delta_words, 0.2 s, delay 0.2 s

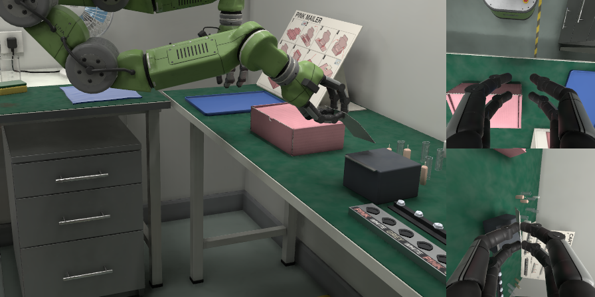R 246 357 1304, 74 59 33, 53 -81 27, 0, tips 18 -6 144, 18 6 145, -18 7 145, -18 -5 144. L 23 377 1667, 0 100 0, -41 0 91, 29, tips 19 22 147, 18 -22 147, -18 -23 147, -18 22 147. Base. Camera 1281, 1 32 95, 100 -2 0

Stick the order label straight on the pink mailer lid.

R left 14 up 3 away 81 tipaway 0t500504498i500496498m500492496r500509496 L right 0 open 1t500500500i500500500m500500500r500500500 B500500500
